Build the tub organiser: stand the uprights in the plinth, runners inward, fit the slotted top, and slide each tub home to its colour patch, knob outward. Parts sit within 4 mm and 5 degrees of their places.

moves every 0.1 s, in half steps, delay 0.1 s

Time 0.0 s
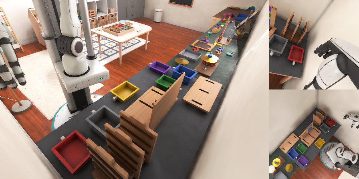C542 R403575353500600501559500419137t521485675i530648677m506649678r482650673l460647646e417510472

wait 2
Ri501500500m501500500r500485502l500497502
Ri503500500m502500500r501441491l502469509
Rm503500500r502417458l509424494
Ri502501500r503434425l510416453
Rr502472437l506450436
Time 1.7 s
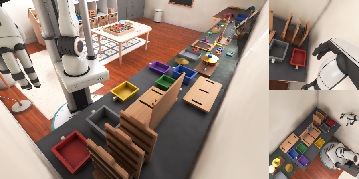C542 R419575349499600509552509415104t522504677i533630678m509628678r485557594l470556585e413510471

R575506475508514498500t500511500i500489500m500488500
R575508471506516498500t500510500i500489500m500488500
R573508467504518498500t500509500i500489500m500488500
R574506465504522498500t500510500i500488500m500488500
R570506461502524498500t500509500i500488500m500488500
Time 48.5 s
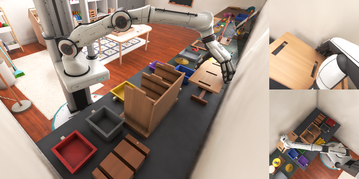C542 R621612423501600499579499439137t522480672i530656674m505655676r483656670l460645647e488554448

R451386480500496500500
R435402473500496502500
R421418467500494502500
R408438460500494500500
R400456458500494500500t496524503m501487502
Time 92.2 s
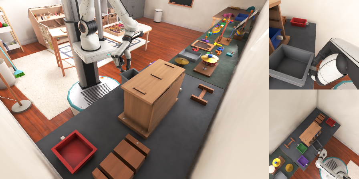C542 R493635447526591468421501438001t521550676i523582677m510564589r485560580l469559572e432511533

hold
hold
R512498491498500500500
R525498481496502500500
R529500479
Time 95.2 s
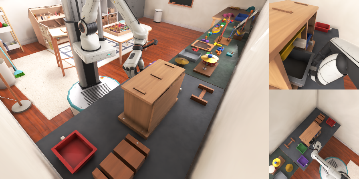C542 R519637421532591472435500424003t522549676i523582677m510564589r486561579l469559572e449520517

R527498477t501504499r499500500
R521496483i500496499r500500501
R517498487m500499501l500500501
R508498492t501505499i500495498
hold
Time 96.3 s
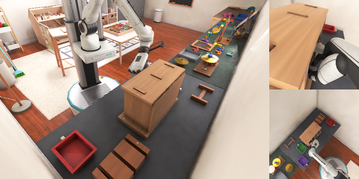C542 R527637414533590472436499423004t522549676i523583678m510563590r486561580l469559573e454525513

Rt500498500i500502500
Rt500498500i499503500
Rt500494500i499506500m500499502r500499502l500499502
Rt500489500i499512500m500497505r500497505l501497504
Rt500486500i499514500m500496507r500496506l500499503
Ri500511500m499500509r500496505l502497505
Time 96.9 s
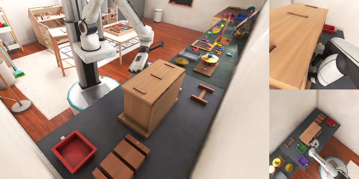C542 R527637414533590472436499423014t521541676i522591677m510562593r486559583l469558575e454525513

Rm499501507r500498505l502497505
Rm500500504
Rm500500503r500500503l500500503
Rm500501503r500501502
R498496502r500501502l500501502
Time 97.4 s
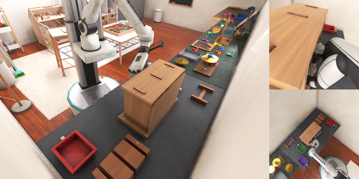C542 R527637414533590472436499423029t521531676i522602677m509560603r486555591l470554582e454525513

Rr500501502
R496494502l500501502
R490492508
R481488517
R474484539
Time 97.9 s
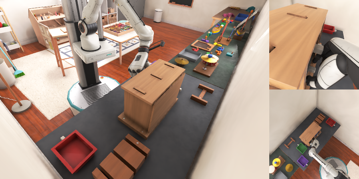C542 R526636415533590472436499423030t521531676i522602677m509561605r486557593l469555585e453524514

R473482561500500498500
R488488592500498496500
R509498612500496496500
R521506627498496498500
R525508627498496498500
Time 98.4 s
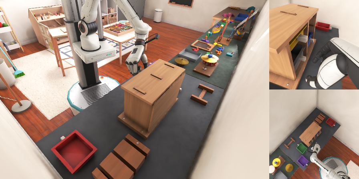C542 R523633434535589472437501422030t521531676i522602677m509562605r486557594l469556585e446517524

R525508627500498496500
R525508627500498496500
R525508627
R527510629500498498500
R527512627
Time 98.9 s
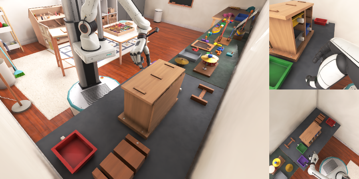C542 R529635468538587470438500421030t521531676i522602677m509562605r486557594l469556585e445514536

R525514627502498498500
R525516625
R525520621
R524526599
R521528567
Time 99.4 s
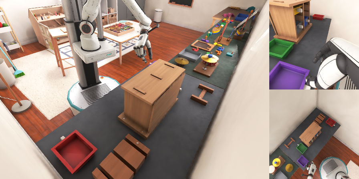C542 R536639502539586469438499421030t521531676i522602677m509562605r486557594l469556585e451516547

R515520535
R506508512502500500500
hold
hold
R506516492
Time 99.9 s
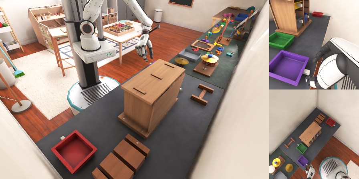C542 R539643511539587469438500421030t521531676i522602677m509562605r486557594l469556585e455519550

R513532487502498498500t500502500
R515536485t500508500i499494500
R513530487t500511500i499490500
R512526491t500511500i500490500
R508520492t500510500i501489500
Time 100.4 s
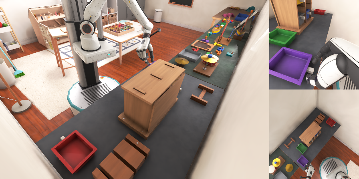C542 R542650509540587470439501421020t521538676i521597678m509561605r486557594l469556585e461522549

R504510496500500500500t500510500i501489500
Rt500509500i501489500
R498498500t500502499i500498499l501500499
Rt501508497i501492497m500500497r500501497l501500497
Rt502516494i503485494m500499495r500500496l501500496
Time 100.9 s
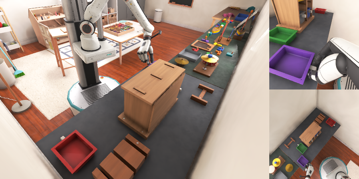C542 R543653508540587470439501421002t521550677i522584678m509562605r486557594l470556585e464524549

Rt502519493i503482493m500500495r500500496l501500496
Rm500500495r500500496l501501496
Ri503482494m500500496r500500496l501501496
Rt502518494m500500496r500501496l500501497
Rm500500496r500501496l500501497
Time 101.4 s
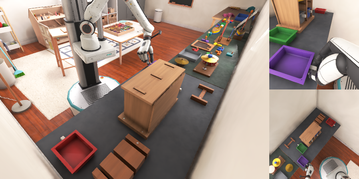C542 R543653508540587470439501421000t522551675i523583677m509562598r486557587l471557578e464524549

Rm500500496r499501496l500501497
Rm500500496r499501496l500501497
R498494500m500501496l500501497
R498484500
R498470498m500502498r500502499l500501499
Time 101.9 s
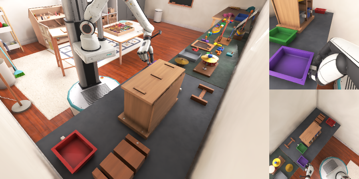C542 R543653508540587470439501421000t522551675i523583677m509562591r486558581l469558573e464524549

R496448496
R490428492
R481410483r499502499
R469404473500502500500
R454410458498504498500
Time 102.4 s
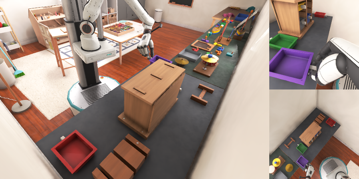C542 R542638506540587471439501421001t521551675i523583677m509564589r486560580l469559572e453518547

R442426446
R431446433498504498500
R423460427496506498500
R421472427496506500500
R421476425496506500500
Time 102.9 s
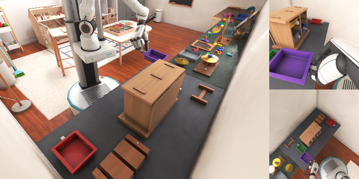C542 R526619490541586469437502422001t521551675i523583677m509564589r485561579l469560572e430510543

R419476423496508500500
R419476421496508500500
R421478421496508500500
R421480419496508500500
R423480419496510498500
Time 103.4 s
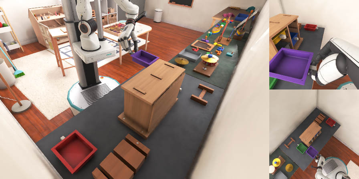C542 R505613469540585466433501425001t521551675i523583677m509564589r485561579l469560572e413508544

R423482417496510498500
R425486417496510500500t503518494
R428488413496512500500
R432490411496512500500
R434492409496514500500
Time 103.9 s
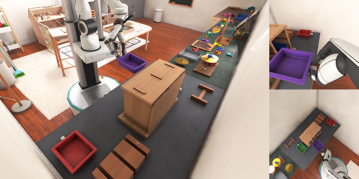C542 R486609446539584463428502430001t521551675i523583677m509564589r485561579l469560572e407508549

R442496412496514500500
R451498418496512500500
R471500431496510500500
R490498450
R501500472496504502500
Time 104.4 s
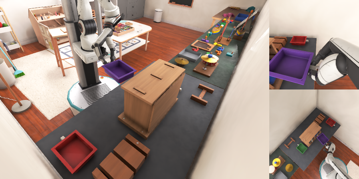C542 R472608424536584458422502437001t522551675i523583677m509564589r485561579l469560572e413508544

hold
R500500500
hold
R502500500498502498500
R516500491498504498500t504518494
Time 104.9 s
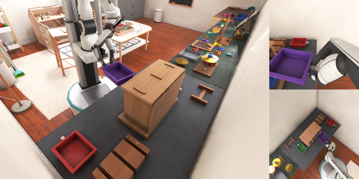C542 R472608420534583457421500438001t522551675i523583677m509564589r485561579l469560572e415508542

R531502481496504498500
R531502479498502498500
R523500485500498498500
R510498492500490498500
R502498498498482500500
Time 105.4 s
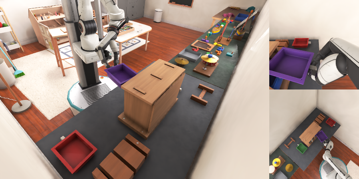C542 R479608416535582455420501440001t522551675i523583677m509564589r485561579l469560572e420509537

R496498500498478500500
R496496498498478500500
R496496488500482500500
R499496476500484500500
R503498470500488498500
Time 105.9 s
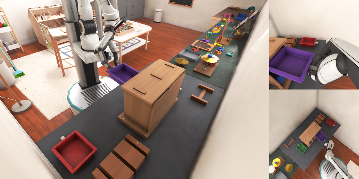C542 R479608415542582462432500427001t523551676i523583677m509564589r485561579l469560572e417508539

R507498470
R511500474498502500500
R513502479498504500500
R510502488
hold
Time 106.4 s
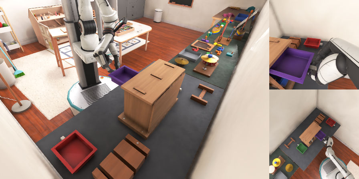C542 R482609407544582464435501424001t523551675i523583677m509564589r485561579l469560572e420509534

R498498500500502500500
hold
hold
R512502489498502496500t502515495i502484494
R527506473496502494500t502512497i501487496
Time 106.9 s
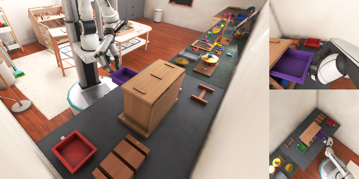C542 R483609407544582463435501424001t523551675i523583677m509564589r485561579l469560572e421509533

R538508464494500494500t502509498i501490497
R542504464492500492500t502507498i501492497
R541500466492500492500t503506498i501493497
R541500466492500492500t502506499i500494498
R541500466492500492500t502505499i500495499
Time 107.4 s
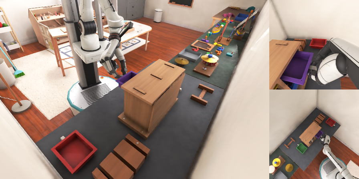C542 R493611398548578460434501425002t522550676i523583677m509564589r485561579l469560572e428512524

R541500468492500492500
R535498473492500492500i501496499
R527498479494500494500t502504499
R521498485
R517496487498500498500t501505499i500495499m500499501r500500501
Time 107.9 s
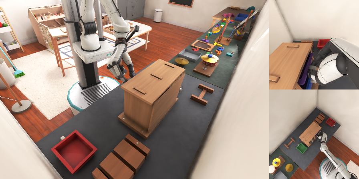C542 R503611390553572456435501424003t523550676i523583678m509564589r485561579l469560572e434515517

R508498492
R502498498l501499501
hold
hold
R498498502t500502499i500497499
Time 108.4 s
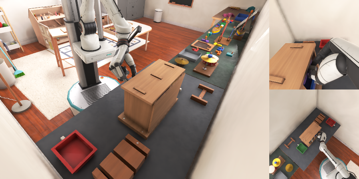C542 R506610387554571455435501424003t523549676i522584678m510563590r486561581l469559573e435516515

Rt500499500i500499500l500501500
R498496502i500501500
R498494500t500499500i500502500
R498494500t500498500i500502500
R496494502t500497500i499503500
R490492508t500491500i499508500m500500503r500499502l500499502
R479490515t499487500i499513500m499501506r500500505l501496505
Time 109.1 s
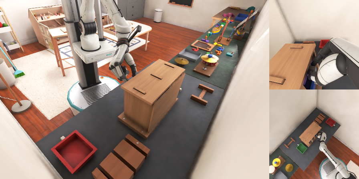C542 R506610388554571455435501424008t522546677i522587678m510563590r486561581l468560573e435516515

R463490519t499487500i499513500m499499506r500498508l501498504
R445494514502500502500i500508500m500496507r500499504l501498507
R426504491506500504500t500496500m500497507r500500503
R413520464508500506500i500501500r500500503l501499505
R408532444510500508500m500500503
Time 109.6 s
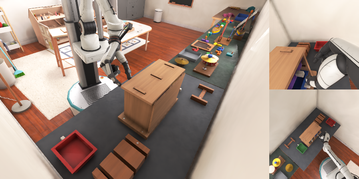C542 R492610388552574457435502424028t521531677i522602678m509560602r486559589l469556582e429513520

R409534436512500510500m500501502r500500503l501500502
R407534430511502512500m500501502r500499502
R409536430511502512500
R411534430511502512500m500501502r500499501
R409534428511502514500r500499501
